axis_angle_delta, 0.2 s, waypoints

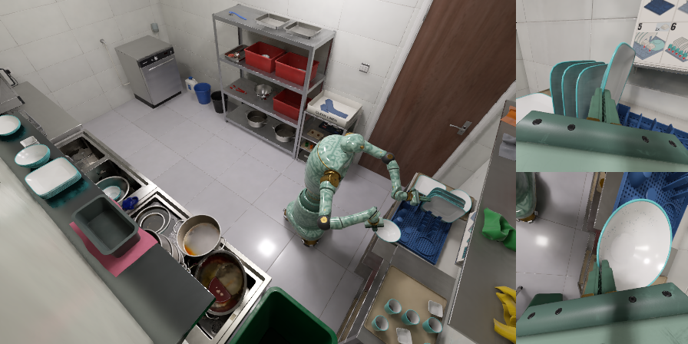R 479 -351 986, 35 19 -92, 85 34 40, 2. L 762 85 988, 95 29 5, 30 -95 -12, 3. Base. Camera 187 -1421 2499, -32 56 -76, 87 50 1

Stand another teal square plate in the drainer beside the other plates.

right position: 0.0 0.1 0.1; rotation: 0.95 -0.11 0.29 0.5; gripper: 0.0
left position: 0.2 1.2 -4.5; rotation: -0.99 -0.16 0.02 6.6; gripper: 0.0
base: 0.0 0.0 0.0
